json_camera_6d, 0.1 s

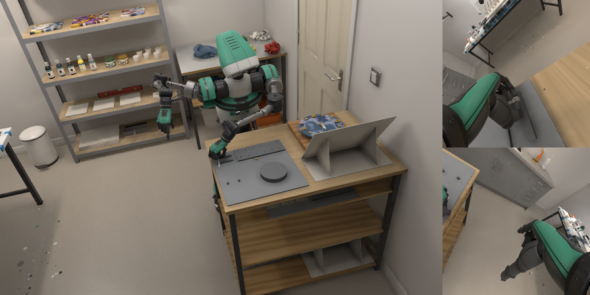R -283 -81 1984, 11 80 59, -14 60 -79, 70, tips 15 -12 123, 16 102 125, 6 44 74, -10 40 66, -22 39 60. L -18 63 2014, 12 80 59, 96 -25 14, 3, tips 17 -33 106, 18 -59 108, 6 -43 67, -10 -40 60, -21 -40 54. Base. Camera 1246, -12 -80 -59
{"right": {"position": [-0.283, -0.081, 1.984], "rotation": [0.984, -0.001, -0.178, -0.142, 0.602, -0.785], "gripper": 0.070, "thumb": [0.015, -0.012, 0.123], "index": [0.016, 0.102, 0.125], "middle": [0.006, 0.044, 0.074], "ring": [-0.010, 0.040, 0.066], "little": [-0.022, 0.039, 0.060]}, "left": {"position": [-0.018, 0.063, 2.014], "rotation": [-0.255, -0.551, 0.795, 0.959, -0.247, 0.137], "gripper": 0.003, "thumb": [0.017, -0.033, 0.106], "index": [0.018, -0.059, 0.108], "middle": [0.006, -0.043, 0.067], "ring": [-0.010, -0.040, 0.060], "little": [-0.021, -0.040, 0.054]}, "base": [0.000, 0.000, 0.000]}

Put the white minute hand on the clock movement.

{"right": {"position": [-0.283, -0.081, 1.984], "rotation": [0.984, -0.001, -0.178, -0.141, 0.603, -0.785], "gripper": 0.070, "thumb": [0.016, -0.012, 0.123], "index": [0.015, 0.105, 0.124], "middle": [0.006, 0.044, 0.074], "ring": [-0.010, 0.040, 0.066], "little": [-0.021, 0.039, 0.060]}, "left": {"position": [-0.018, 0.062, 2.013], "rotation": [-0.255, -0.551, 0.795, 0.959, -0.246, 0.137], "gripper": 0.000, "thumb": [0.017, -0.035, 0.105], "index": [0.018, -0.056, 0.107], "middle": [0.006, -0.044, 0.066], "ring": [-0.010, -0.041, 0.059], "little": [-0.021, -0.041, 0.053]}, "base": [0.000, 0.000, 0.000]}
